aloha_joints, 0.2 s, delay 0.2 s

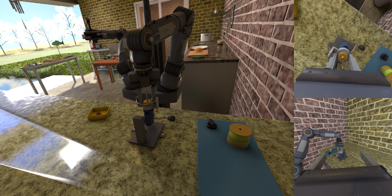R joints -6 -40 -20 118 49 67 96, 283 -215 391, 62 78 -9, 79 -62 4, 110. L joints -3 34 9 70 -25 81 -138, 549 206 138, 0 0 -100, -44 90 0, 38. Torso joints 576. Base. Camera 968 417 385, -80 -40 -45, -40 91 -11
[-0.048, 0.601, 0.154, 1.218, -0.434, 1.411, -2.414, 0.34, -0.110, -0.700, -0.351, 2.060, 0.862, 1.165, 1.669, 1.00, 0.576, 0.000, 0.000, 0.000]

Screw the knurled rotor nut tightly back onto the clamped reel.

[-0.159, 0.595, -0.036, 1.217, -0.328, 1.386, -1.517, 0.34, -0.111, -0.701, -0.352, 2.061, 0.862, 1.165, 1.667, 1.00, 0.576, 0.000, 0.000, 0.000]
